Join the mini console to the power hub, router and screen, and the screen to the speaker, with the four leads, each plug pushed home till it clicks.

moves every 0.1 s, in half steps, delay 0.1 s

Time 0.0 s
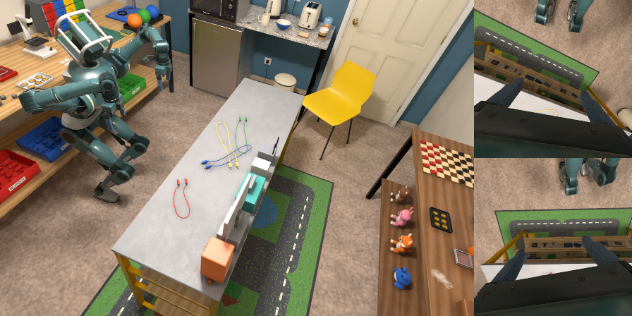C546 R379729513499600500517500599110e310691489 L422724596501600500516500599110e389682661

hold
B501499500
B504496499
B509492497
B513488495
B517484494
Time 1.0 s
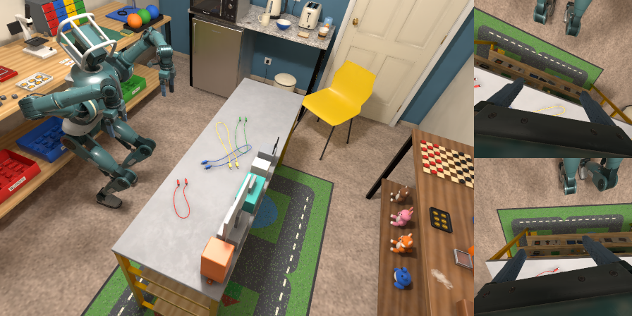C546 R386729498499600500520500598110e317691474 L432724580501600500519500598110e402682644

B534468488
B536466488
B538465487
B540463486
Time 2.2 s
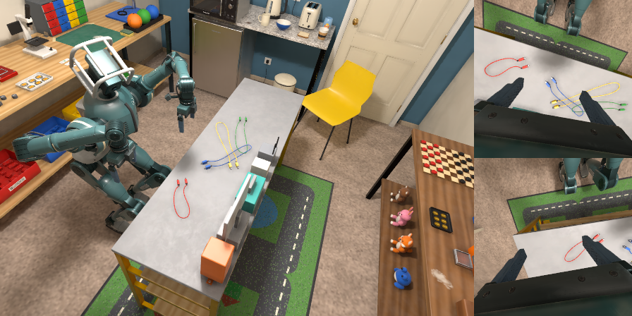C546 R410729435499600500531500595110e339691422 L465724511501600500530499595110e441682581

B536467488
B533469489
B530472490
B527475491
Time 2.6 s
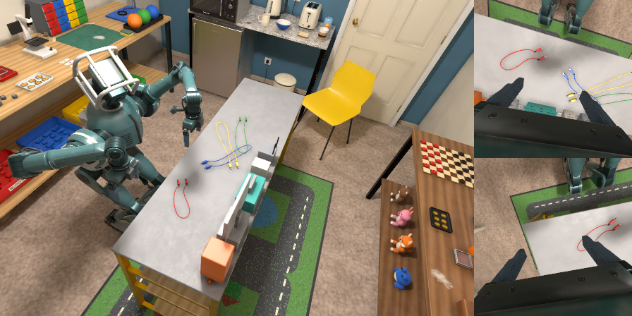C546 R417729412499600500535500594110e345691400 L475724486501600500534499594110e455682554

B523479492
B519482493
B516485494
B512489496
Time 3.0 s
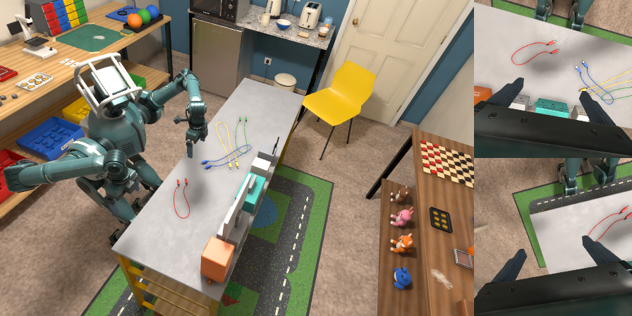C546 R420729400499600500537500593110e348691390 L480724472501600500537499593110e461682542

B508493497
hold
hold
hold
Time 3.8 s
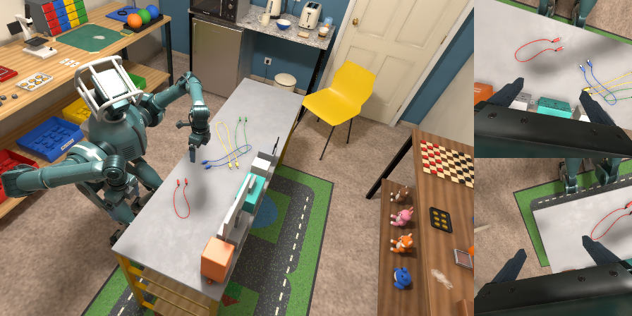C546 R421729396499600500538500593110e349691388 L483726471498600501527499596110e465684542

L544538561500440517500
L544540561500440517500e520516554
L544538558499438518460e516516555
L544538555497438517460e516520558
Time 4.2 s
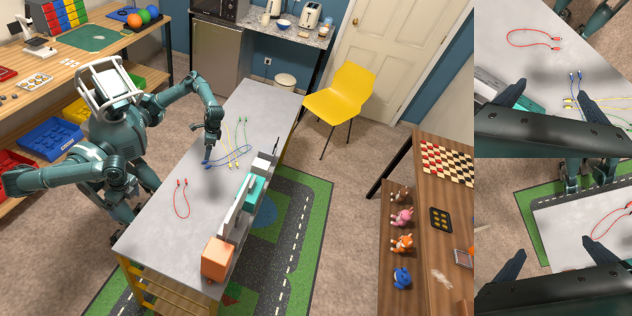C546 R421729396499600500538500593110e349691388 L492734483485599498483500599092e469687554

L547540555493438516460e514524562
L547538555492440514460
L547536555490440516465
L547536555489440514500
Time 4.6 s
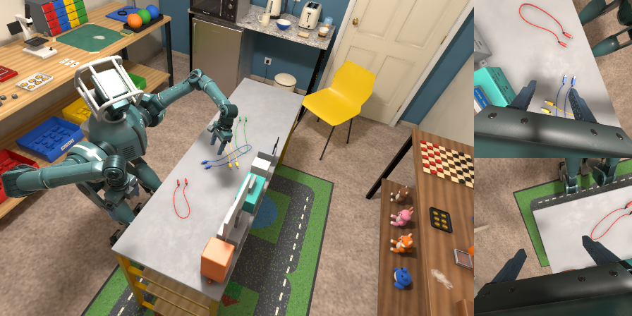C546 R421729396499600500538500593110e349691388 L501742494478597486445500584060e472692564

L549538555487438510500e504540575
L551538554486438508500e500544576
L552538552486438508500e496550575
L552538555484440507500
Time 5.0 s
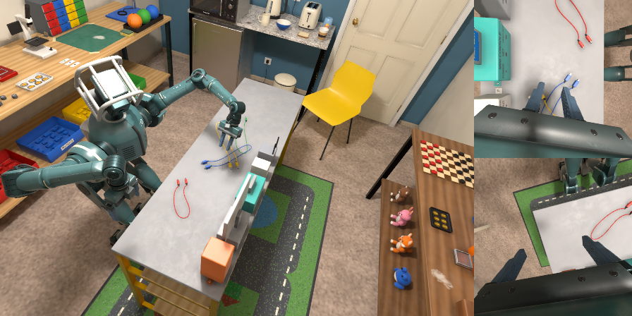C546 R421729396499600500538500593110e349691388 L512750505481592467414500550034e472700580

L555538555482438504500e484548572
L555536555483440503500e480548568
L552534552484444501500
L547530547487450499500
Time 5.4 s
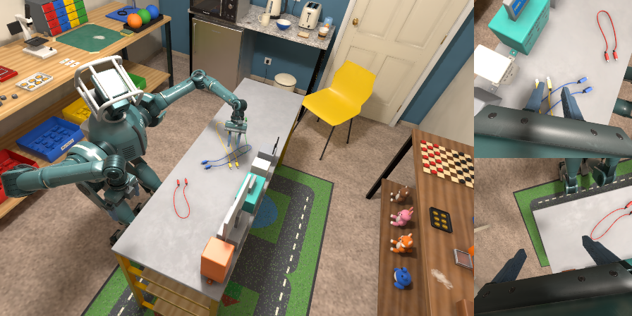C546 R421729396500600500538500593110e349691388 L525759518499586448400500502034e469712598

L533522535490462499500
L523512523493476499500
L510506510
L503502503
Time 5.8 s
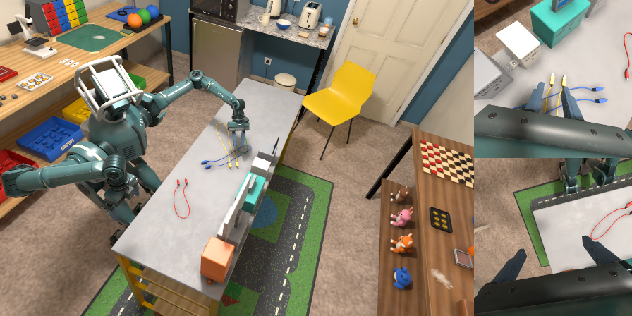C546 R421729396499600500538500593110e349691388 L531763525513582444403499477034e466715603

L500500500501500499500
hold
hold
hold
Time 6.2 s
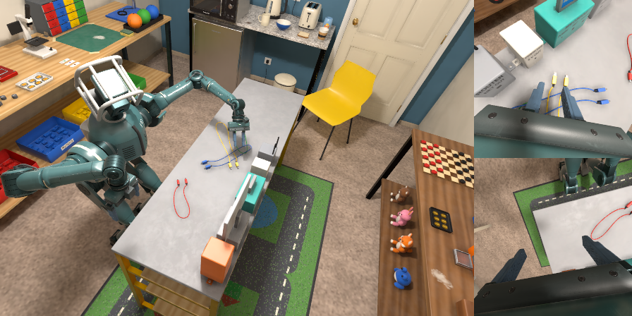C546 R421729396499600500538500593110e349691387 L531764525513582444403500477034e466715603

hold
hold
L501500499
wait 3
L499508496500498500500
L497522492
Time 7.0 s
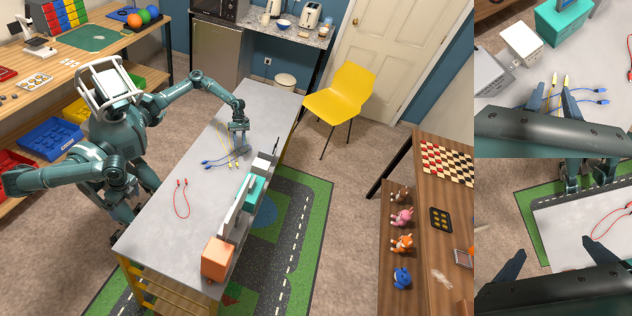C546 R421729396499600500538500593110e349691388 L531764525513582444403500477034e466715603

L496542484500496500500
L494558477500496500500e510522496
L494562475500496500500e513532496
L494556477500496500500e511524494
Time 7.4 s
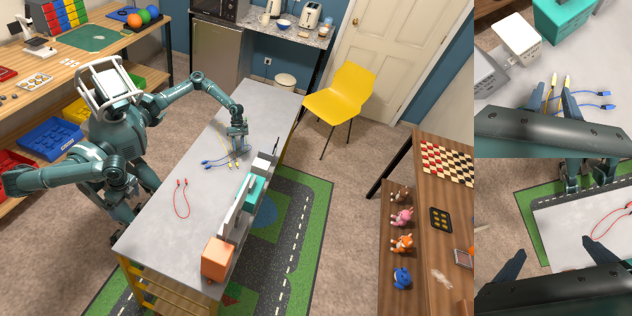C546 R421729396499600500538500593110e349691388 L530774521515582445403500475034e468720602

L497540486500496500500
L497524492
L499510496
L499504499
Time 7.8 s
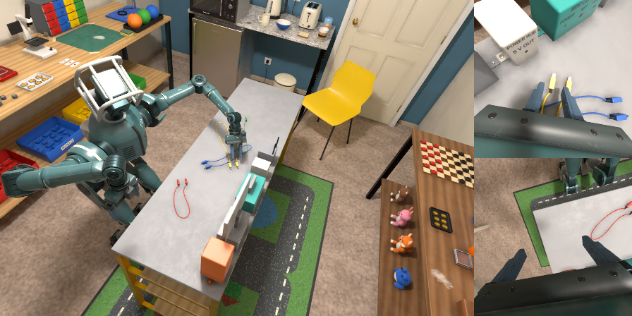C546 R421729396499600500538500593110e349691388 L530781518516582445404500473034e469721601

hold
hold
L504504496497500508486
L510510490493500518500
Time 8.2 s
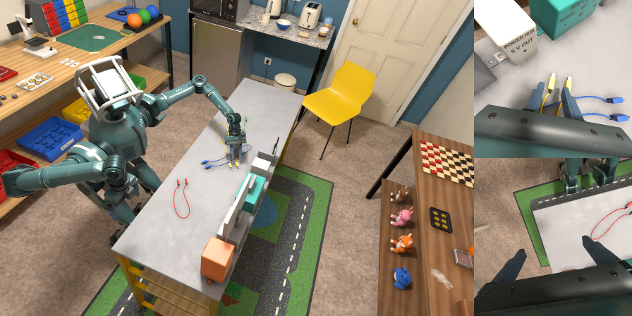C546 R421729396499600500538500593110e349691388 L530781518515582445404499473034e470722600

L517520483490500530500
L521526479490500535500
L514526483492500525500
L504524493494500511500
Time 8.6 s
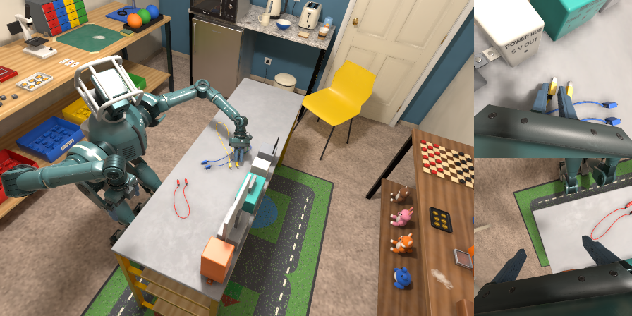C546 R421729396499600500538500593110e349691388 L533786514497580440406477473020e476726591

L500520500
L500522500
L500522500503500500500
hold
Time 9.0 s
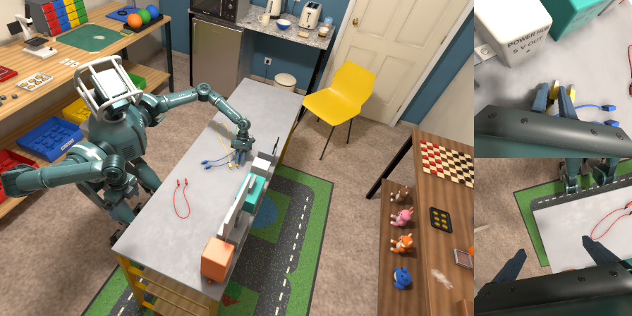C546 R421729396500600500538500593110e349691388 L533787514496578438407474474021e477728591

hold
L499516501
L499514501
L494512500
L490512499
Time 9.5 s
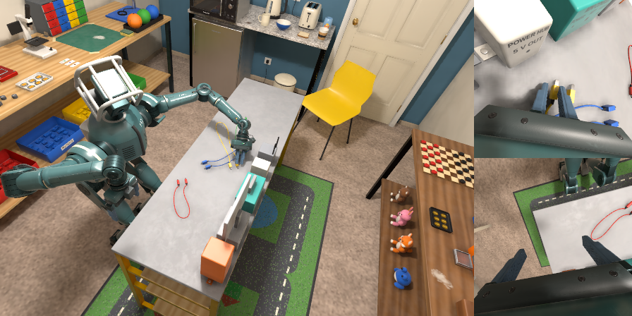C546 R421729396500600500538500593110e349691388 L533787514495578438407474474020e477728591

L484512499
L484514501
L489514503
L490508501
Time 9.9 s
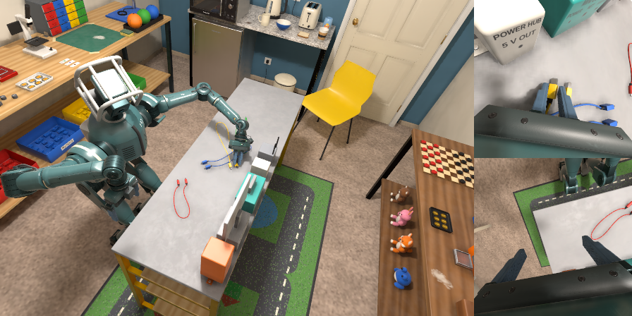C546 R421729396499600500538500593110e349691388 L530789514495579439407474473020e476728593

hold
hold
hold
L499500501500500500497
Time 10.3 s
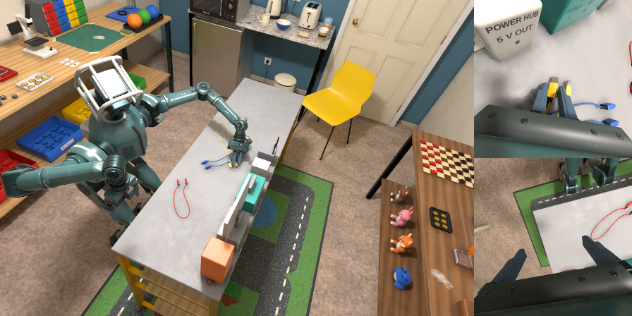C546 R421729396499600500538500593110e349691388 L529789514495579439407474473020e475727593

hold
hold
hold
L500502500501500499500
L499502499503500492500
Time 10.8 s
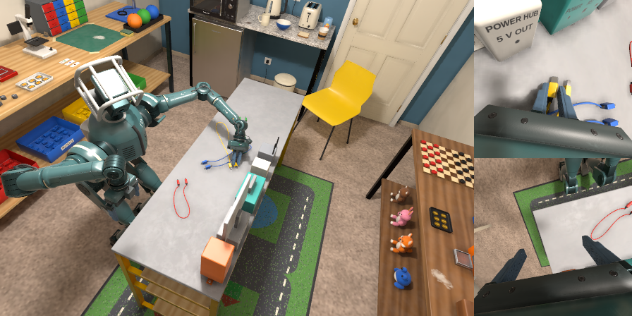C546 R421729396499600500538500593110e349691388 L529789514496579439407474473019e475727593

L496504499504500484500
L496506499506500480500
L496506499506500480500
L496506499506500480500e492484508
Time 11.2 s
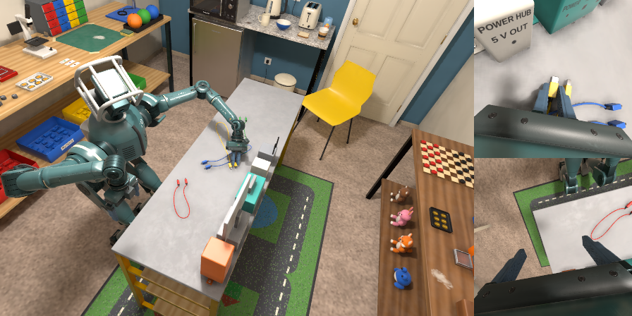C546 R421729396499600500538500593110e349691388 L528790513505581442405487473017e473726596

L496508499506500483500
L496510499504500487497
L496512499504500493500
L496512499503502497500
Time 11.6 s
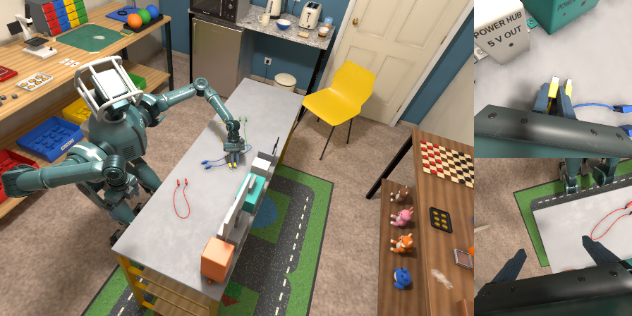C546 R421729396499600500538500593110e349691388 L528790513516581444404500472016e472723598

hold
hold
hold
hold
L496514499
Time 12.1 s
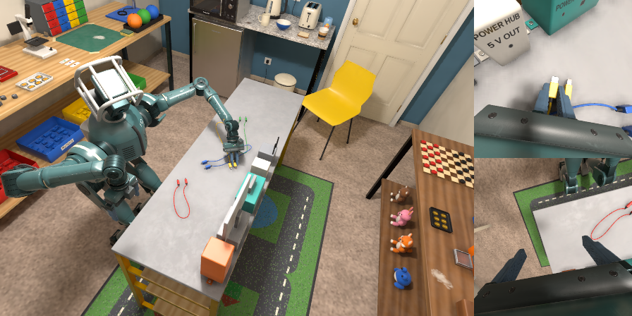C546 R421729396500600500538500593110e349691388 L528790513517581444404501473016e472723598

L496516499
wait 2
L496510499503500503492
L496504499503500503492
L496502499500500503492
hold
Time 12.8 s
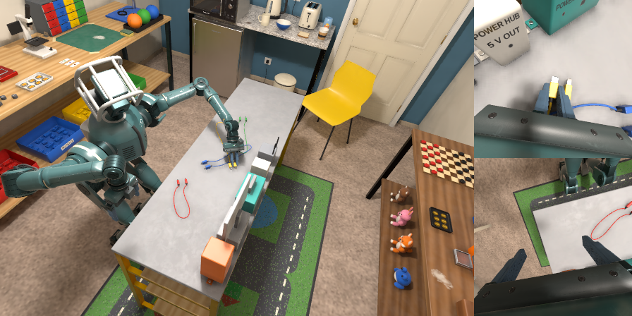C546 R421729396499600500538500593110e349691388 L528790513516582445404501473015e472723598

hold
L500500500501500501500
L500486500
L501466501500498500500
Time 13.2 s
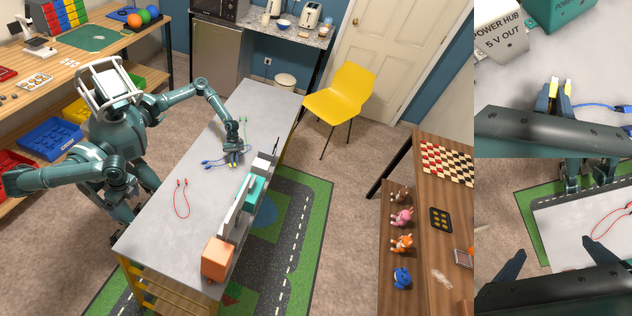C546 R421729396499600500538500593110e349691388 L528790513516582445404500473015e472722598

L510436513500486500500
L518420530500470500500
L527442547500454500500e473494533
L533476558500442500500e476510533
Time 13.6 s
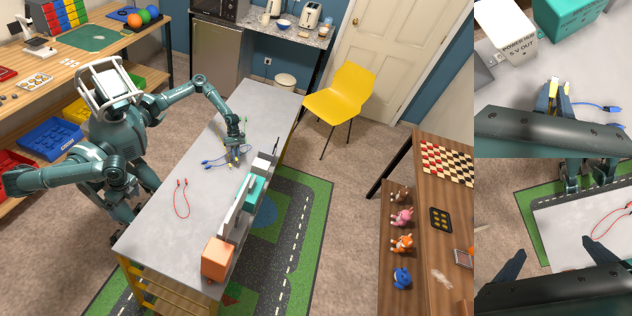C546 R421729396499600500538500593110e349691388 L530777517524582448409500458015e467719602

L538498566499436499500e479516530
L540500565499436499500
L542504565500436500500e493510510
L548510562500438500500
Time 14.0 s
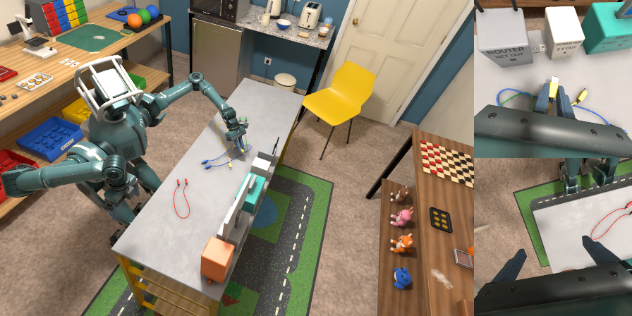C546 R421729396499600500538500593110e349691388 L538776531546581464438500422015e464721607

L554522548499454499500
L555528530499474499500
L542528514500488500500
L525518503
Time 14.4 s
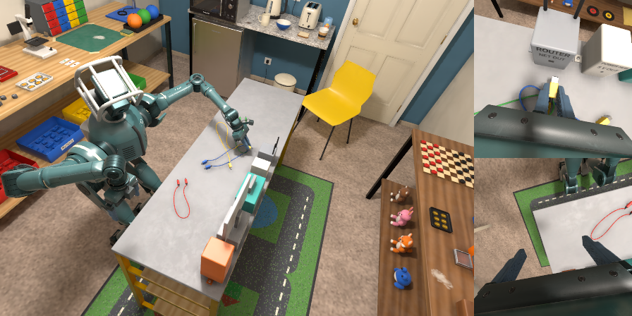C546 R421729396499600500538500593110e349691388 L550780540554581478462500407015e467722603

L511508500
hold
L500500500
hold
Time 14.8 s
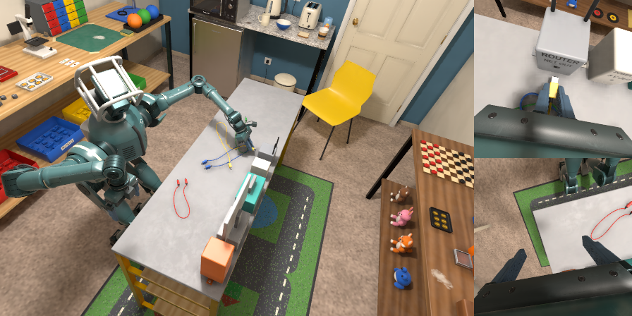C546 R421729396499600500538500593110e349691388 L552782540555581478463500407015e468723602

hold
L504500499
L508500497
L513500496
L516500496
L513500496
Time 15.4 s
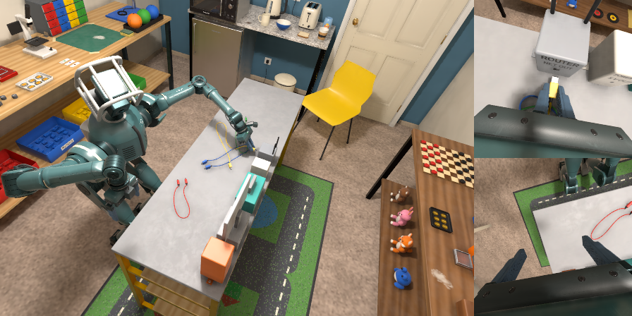C546 R421729396499600500538500593110e349691388 L554782540555581478463500407015e470723601

L510498496
L510498496
L513500496
L514502494
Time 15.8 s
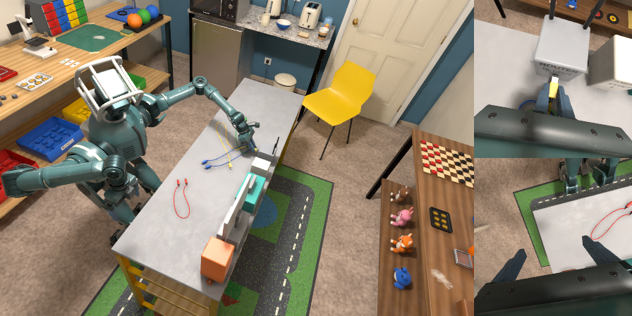C546 R421729396499600500538500593110e349691388 L557782539555581478463500407015e471723599

L513500496
L508498497
hold
hold
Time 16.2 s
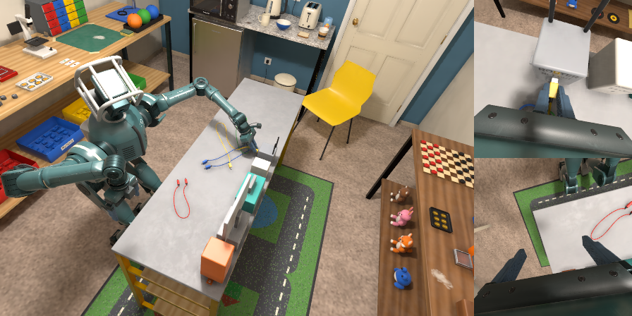C546 R421729396500600500538500593110e349691388 L558782538554581479463500407015e472723597

L511500497
L517502494
L517502494
L520504494
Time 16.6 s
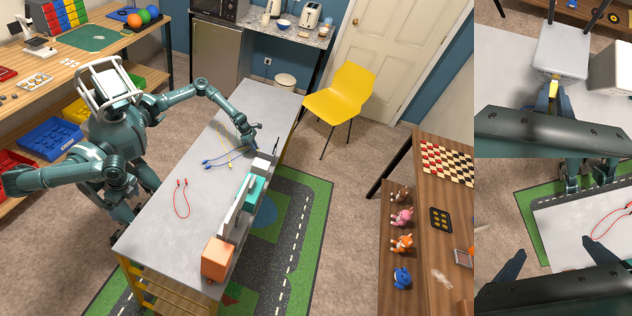C546 R421729396500600500538500593110e349691388 L559782538554582479463500407015e473723596

hold
hold
L503502500
L497500503
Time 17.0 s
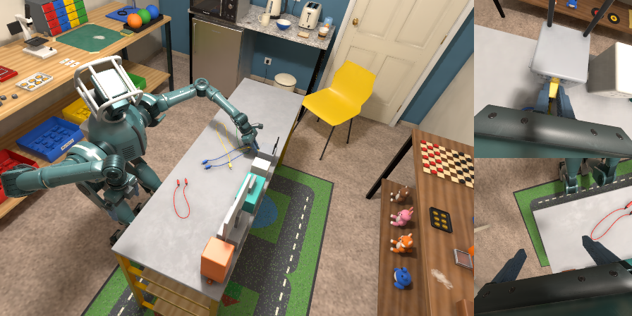C546 R421729396500600500538500593110e349691388 L560782537554581479463500407015e473723595

hold
hold
L497498503500500500519
hold
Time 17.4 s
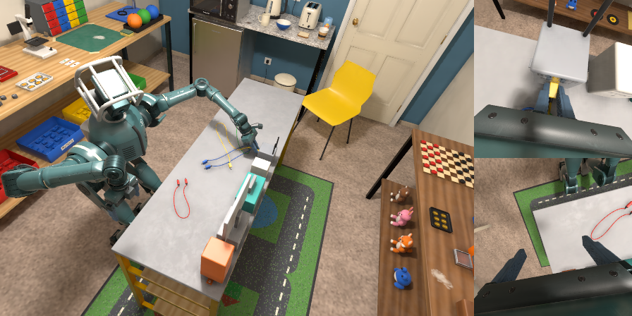C546 R421729396499600500538500593110e349691388 L560782537555581478463500407016e473723596

hold
L499500499
L499500499
L492486503
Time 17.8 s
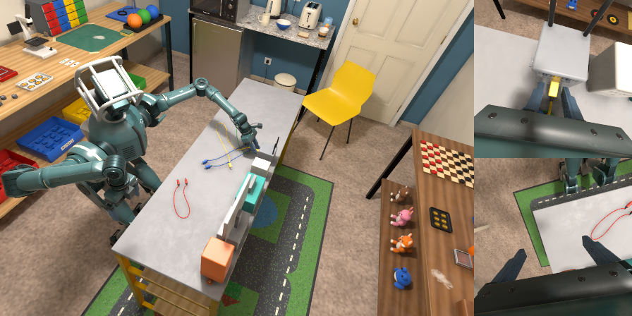C546 R421729396499600500538500593110e349691388 L559782538555581478463500407034e473723596

L482470507500502500500
L459446504500508500500
L439434499500518500500e463484542
L431454479500538500500e466490537
